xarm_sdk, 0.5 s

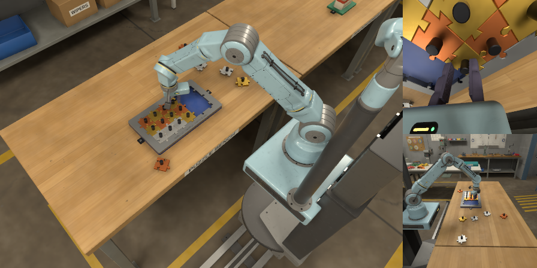R 571 250 35, 0 0 -100, 53 85 0, 26. Base. Camera -117 735 1060, 39 -38 -84, -68 -73 1
arm.set_servo_cartesian([571.0, 250.4, 35.1, -179.8, 0.0, 147.8])
arm.set_gripper_position(311)
base.move(0.0, 0.0, 0.0)

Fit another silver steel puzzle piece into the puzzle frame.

arm.set_servo_cartesian([580.7, 230.5, 74.0, -179.7, 0.0, 147.8])
base.move(0.0, 0.2, 0.0)
